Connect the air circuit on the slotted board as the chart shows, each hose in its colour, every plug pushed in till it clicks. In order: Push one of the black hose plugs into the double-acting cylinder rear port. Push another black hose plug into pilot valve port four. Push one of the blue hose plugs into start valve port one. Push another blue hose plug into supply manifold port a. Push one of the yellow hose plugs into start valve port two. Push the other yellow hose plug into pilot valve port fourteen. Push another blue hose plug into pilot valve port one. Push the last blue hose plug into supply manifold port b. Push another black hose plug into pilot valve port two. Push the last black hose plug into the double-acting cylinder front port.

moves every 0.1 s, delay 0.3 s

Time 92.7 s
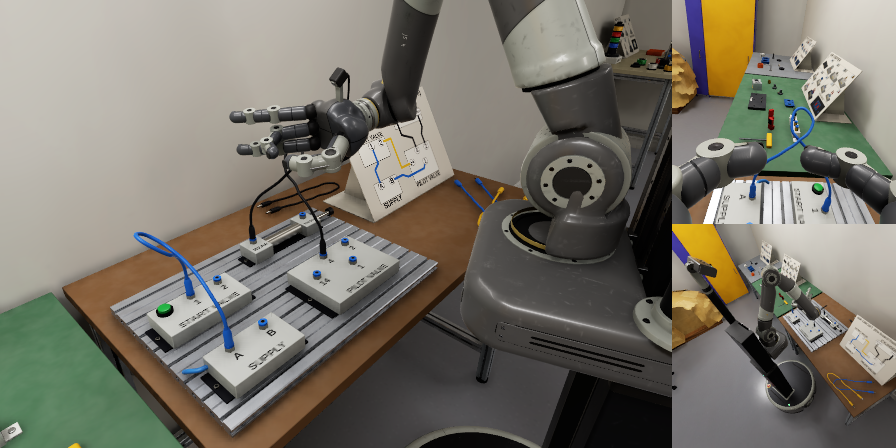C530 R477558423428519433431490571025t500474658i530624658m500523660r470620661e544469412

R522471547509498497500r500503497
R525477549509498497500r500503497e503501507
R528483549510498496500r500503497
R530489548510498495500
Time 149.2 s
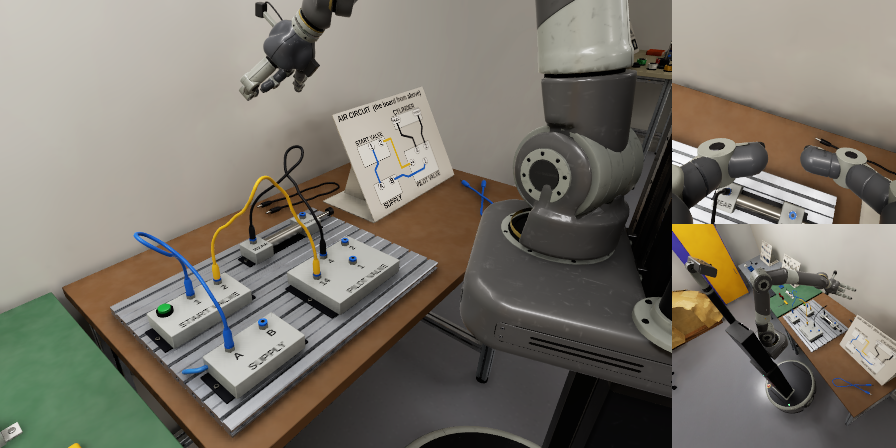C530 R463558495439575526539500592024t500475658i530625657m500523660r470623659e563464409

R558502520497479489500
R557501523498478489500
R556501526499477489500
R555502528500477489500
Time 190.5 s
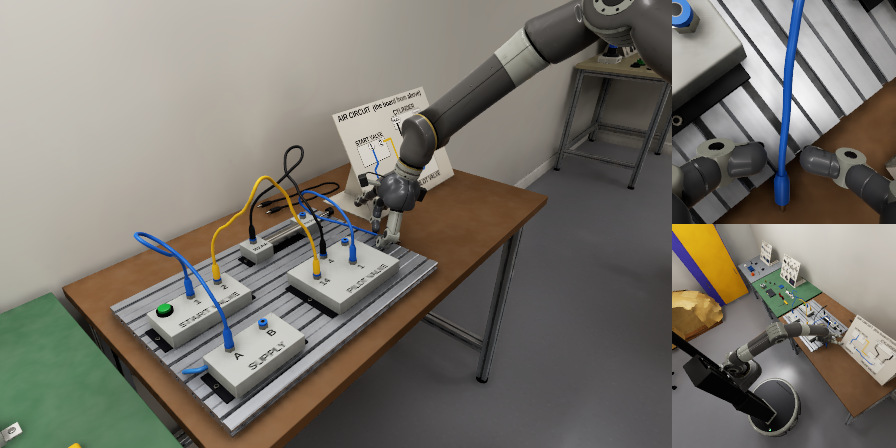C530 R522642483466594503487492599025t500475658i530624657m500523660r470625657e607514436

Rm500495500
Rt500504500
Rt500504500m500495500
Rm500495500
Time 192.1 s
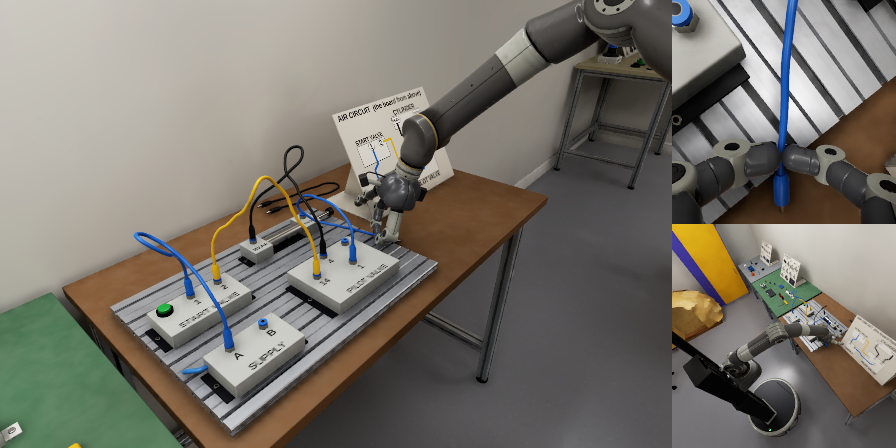C530 R522642483466594503487492599000t500485659i530624657m500508662r470625657e607514436

R502494499t500514492i500492506m500479486r500492507
R502489499t500511494i500492506m500484490r500492506
R502483500i500492506m500483489r500492506
R502478500t500511493i500492505r500493505
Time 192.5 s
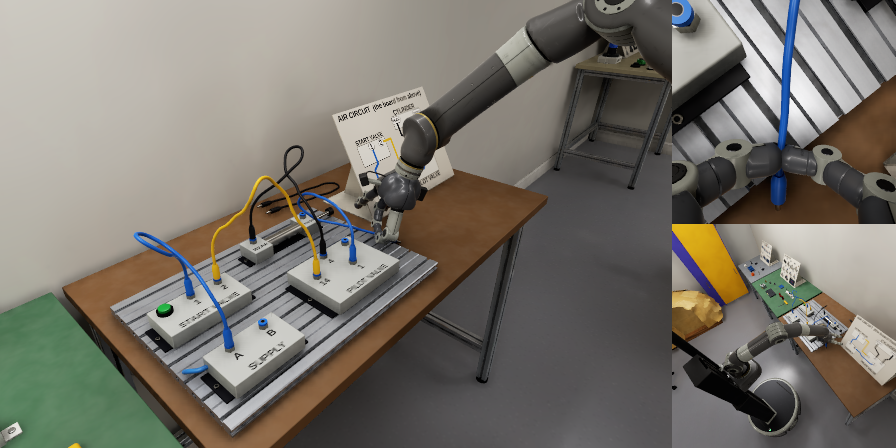C530 R523641483466594503487492599000t500487658i530617663m500506660r470617664e608513436

R501476500t500512493i500492505m500482488r500494504
R500478500i500493504r500497502
R500484500t500512492i500492504m500481487
R500490500r500499501
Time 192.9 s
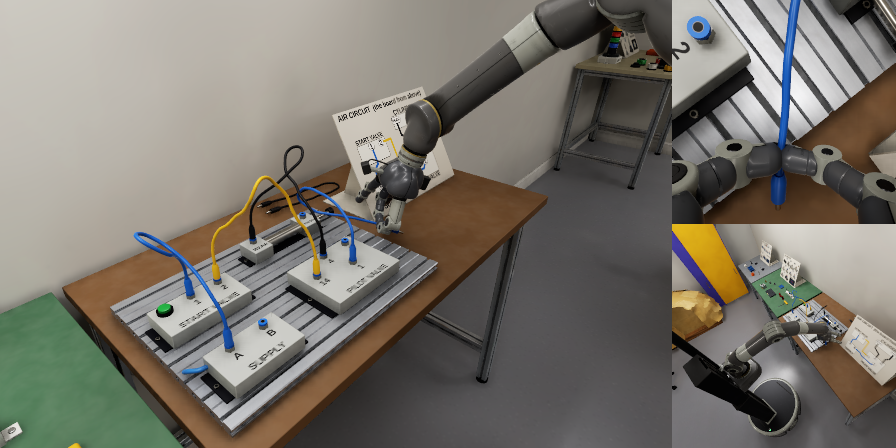C530 R523630483466594503487492599000t500487658i530606671m500506660r470608670e610507433

R500495500t500513492i500494503m500480487
Ri500494503r500499500
Rm500480486r500501499
Rt500514491m500479485
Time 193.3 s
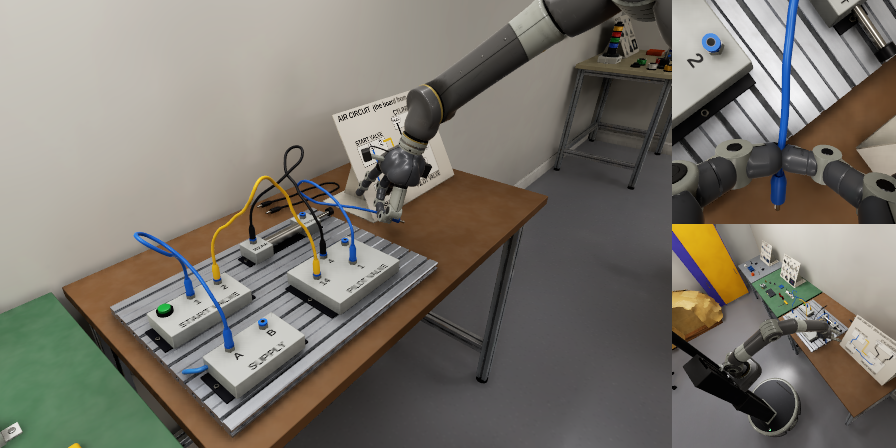C530 R523627483466594503487492599000t500487658i530599674m500506660r470607671e611504432

Rr500504497
R501499500m500478485
R503496500500502501500m500478484
R507491500499505502500t500515490m500477484e512492499
R514482499499508504500
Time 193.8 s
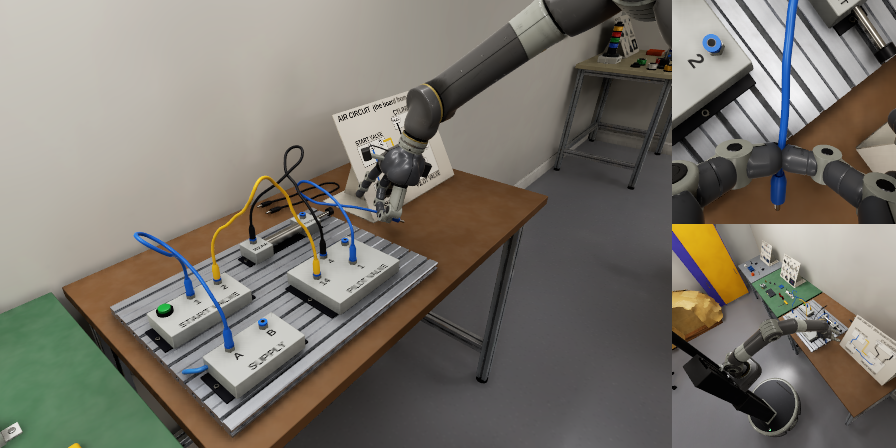C530 R524627483466594503487492599000t500487658i530595676m500506660r470602674e611504432

R520474500500511507500
R526465497500516509500
R531459495499519510500
R530455491500520512500
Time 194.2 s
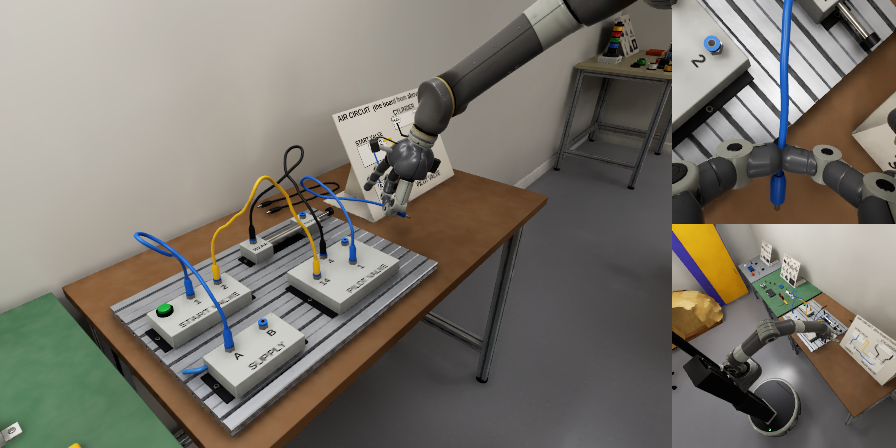C530 R529619483461592507500492600000t500487658i530595676m500506660r470601674e619497429

R528455487501521512500
R523456481502521512500
R517458474502520512500
R510461467503518511500
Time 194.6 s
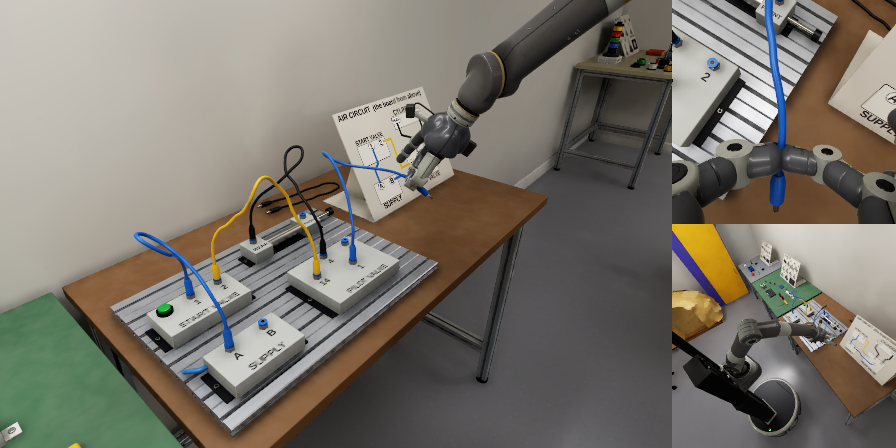C530 R542600479450584522532494595000t500487658i530595676m500506660r470601674e635479415

R503464461504516511500
R495470455504514510500
R489476453504511508500
R482481451504508507500
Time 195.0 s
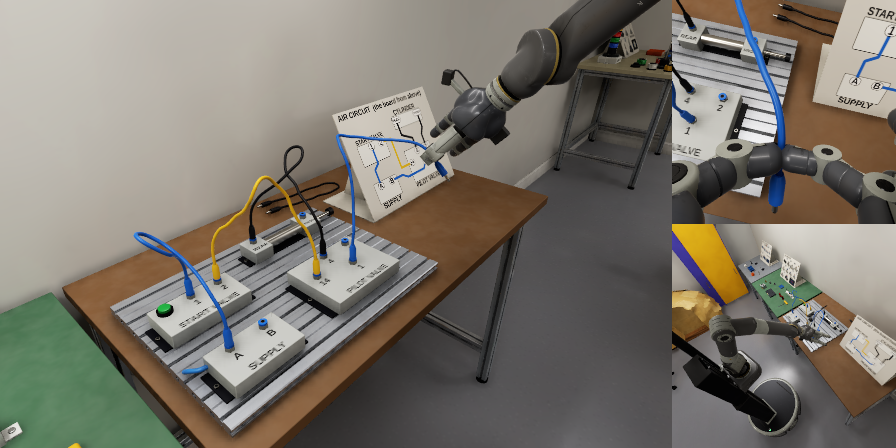C530 R547581466445572542559498581000t500488658i530595676m500506660r470601674e643466391

R478484451504505506500
R475487451504503505500
R473490451503502504500
R472493451503501504500
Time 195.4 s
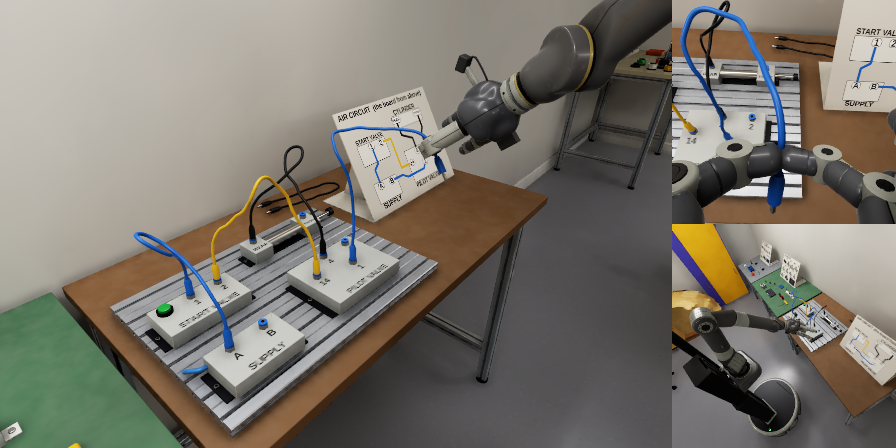C530 R540572444444563554569500572000t500488658i530595676m500506660r470601674e639461366

R471494451504499504500
R470494452504498504500
R469495453503497505500
R467497454504496505500
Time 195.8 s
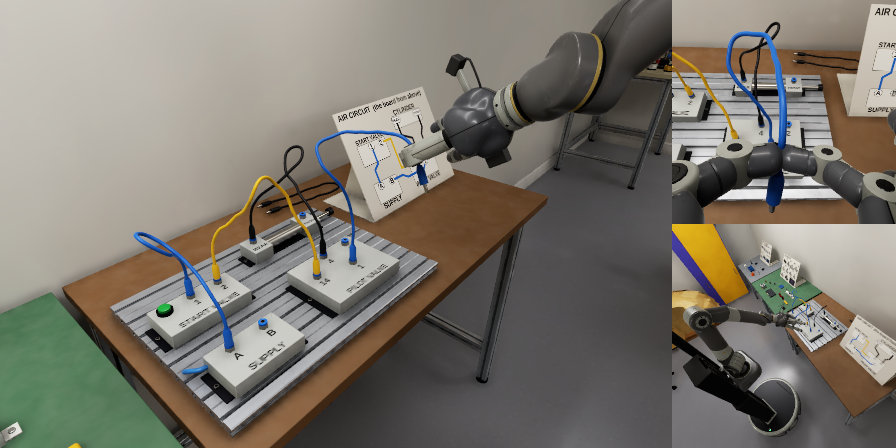C530 R527568420441555558570500571000t500488658i530595676m500506660r470601674e637461362

R466498456505495506500e468513548
R464502461505495507500e458519546
R463506466505495507500e450524538
R462512473506496508500e443530530
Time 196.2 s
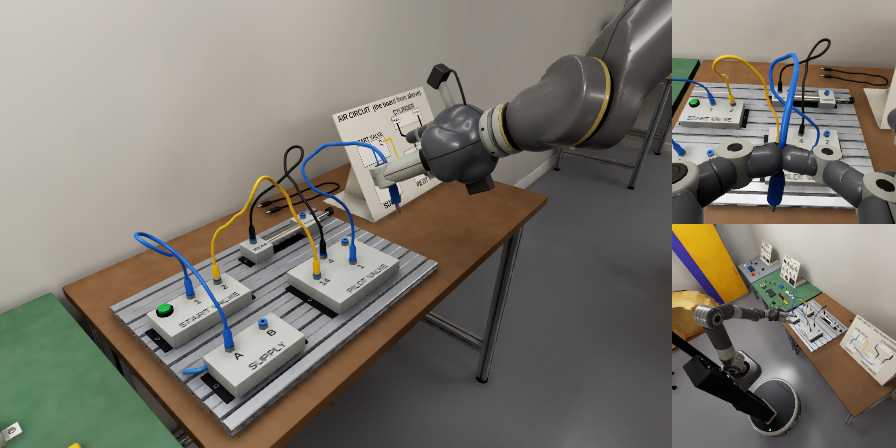C530 R514566402435548558567500575000t500488658i530595676m500506660r470601674e628464378

R461517480507497509500e439536522
R460524488507498509500e438541516
R460529496507499510500e439546511
R461533503507501510500e442551507
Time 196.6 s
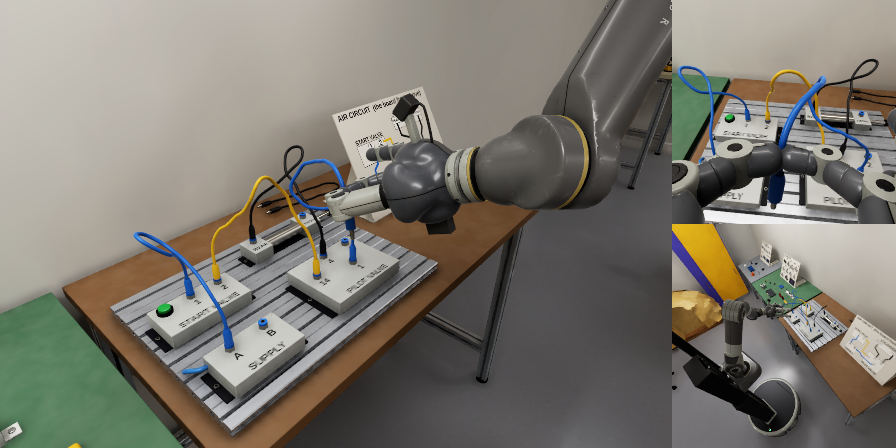C530 R497571390427536558563500578000t500488658i530595676m500506660r470601674e603477392

R462537509507502509500e447555504
R465539514507503509500e454555501
R469539517506503508500e463553499
R473535518504503506500e473546500
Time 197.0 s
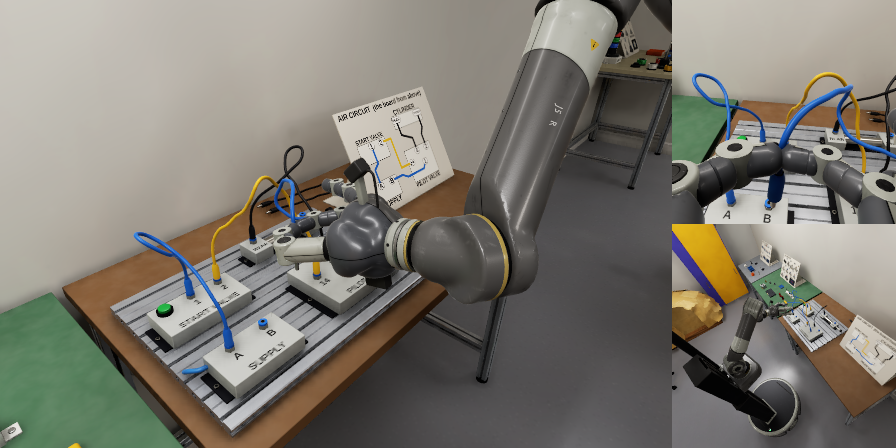C530 R479585390425519563564500577000t500487658i530595676m500506660r470601674e578499395

R478530517503502504500e481538502
R484525515
R489520512500500501500
R493513510
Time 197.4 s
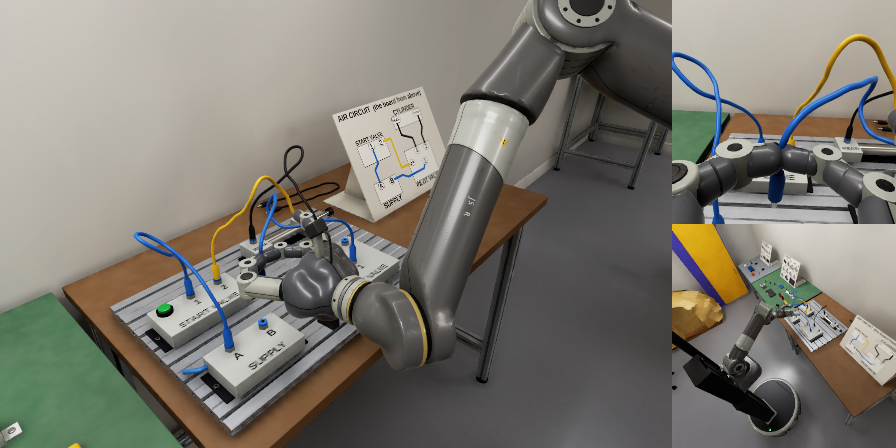C530 R467601397426508567568500574000t500487658i530595676m500506660r470601674e564520394

R495507507
R498504504
hold
hold
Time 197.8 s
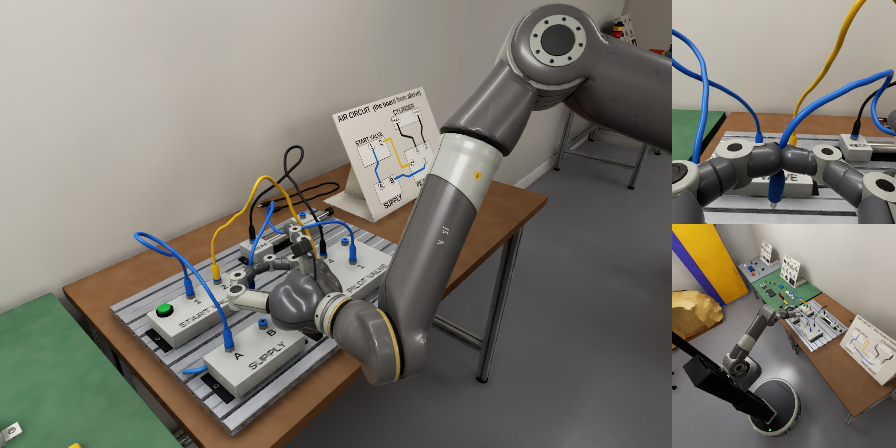C530 R463608401427507567568501574000t500487658i530595676m500506660r470601674e562526395

hold
hold
R503503499
R506506497
R510510495
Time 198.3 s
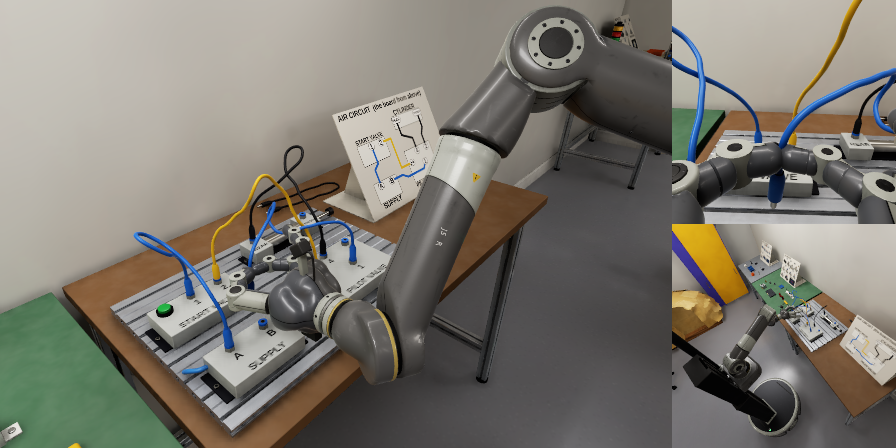C530 R463608401426507567568501574000t500487658i530595676m500506660r470601674e562526395

R512513494
R509513496
R504511499
R500509501
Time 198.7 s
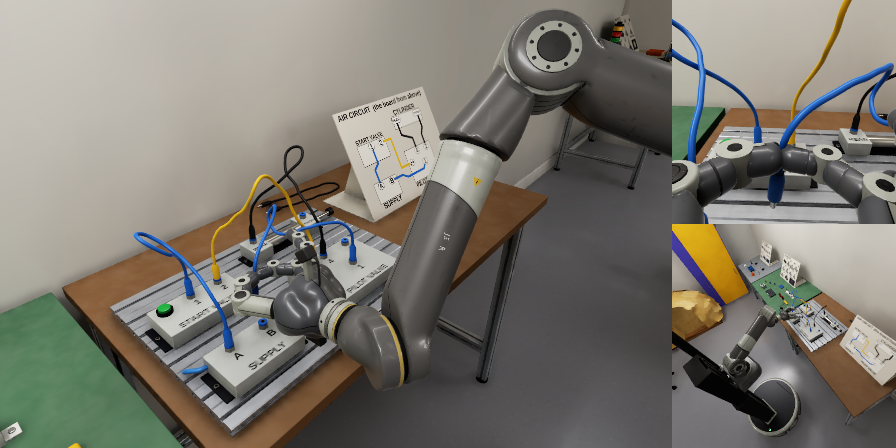C530 R466611399426507567567501574000t500487658i530595676m500506660r470601674e561528395

R498507502
R497505502
R498503501
R499502499
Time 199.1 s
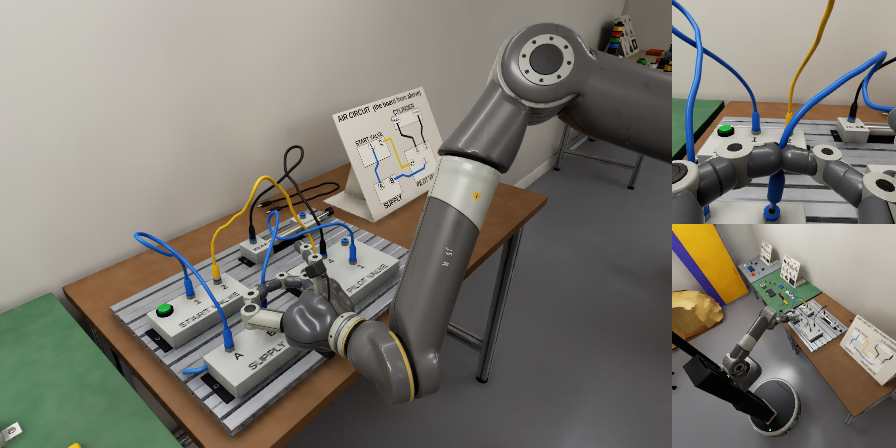C530 R468616399426507567568501574000t500487658i530595676m500506660r470601674e560532394

R500501498
R501501496
R501502494
R501502495
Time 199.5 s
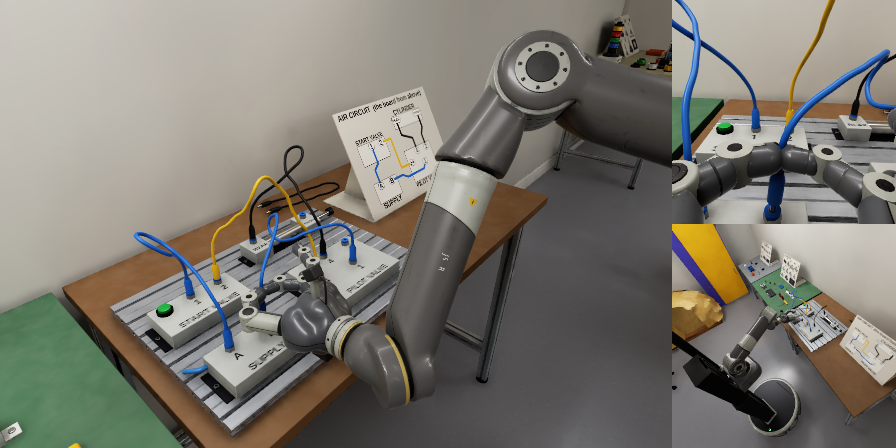C530 R467617399426507567568501574000t500487658i530595676m500506660r470601674e559533394

R500502498
hold
hold
R500503500
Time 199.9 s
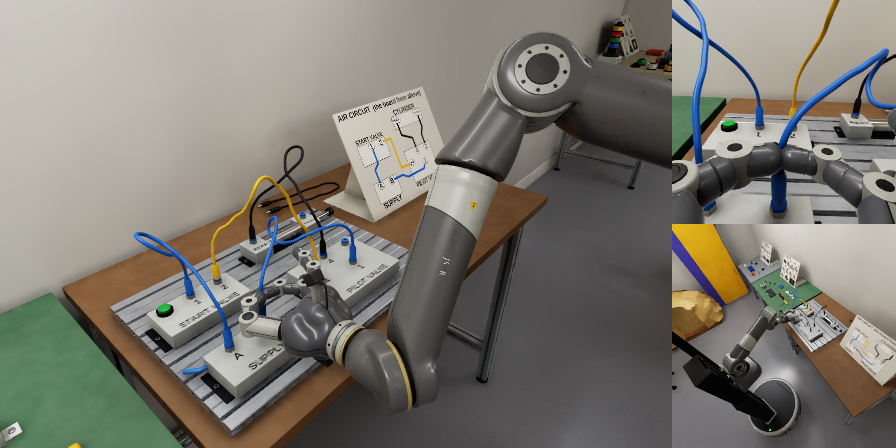C530 R467617397426507567567501574000t500487658i530595676m500506660r470601674e559533393

R500505500501500500500
R500507501
R501509501
R501510500t500517489m500475482
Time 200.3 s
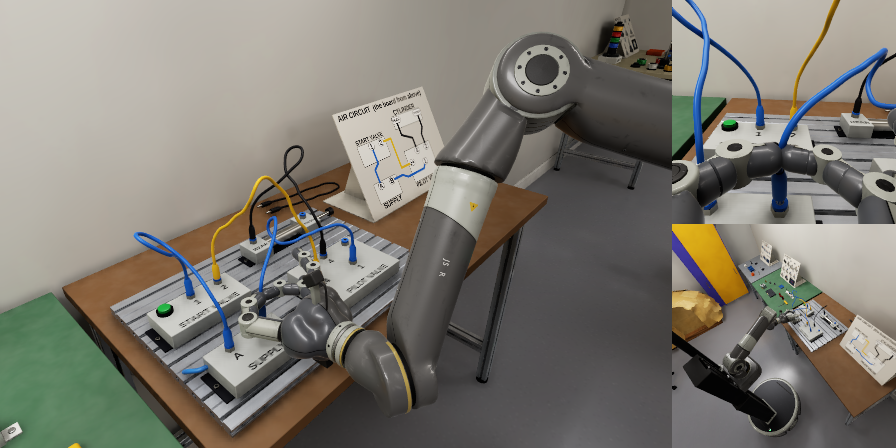C530 R467618397426507567567501574000t500487658i530595676m500506660r470601674e559534393

R500510500500500499500
R500512500
R501513500
R501513501
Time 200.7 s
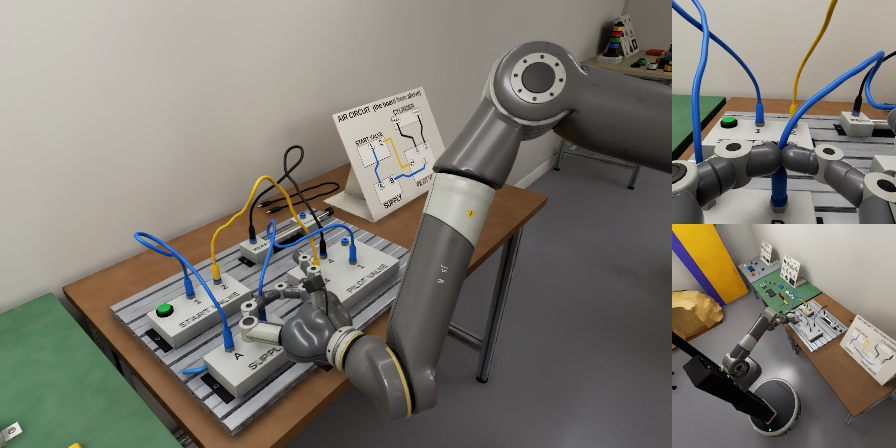C530 R467620397426506567567500574000t500486659i530595676m500507662r470601674e558536393

R500511502
R498508503
R497506504
hold
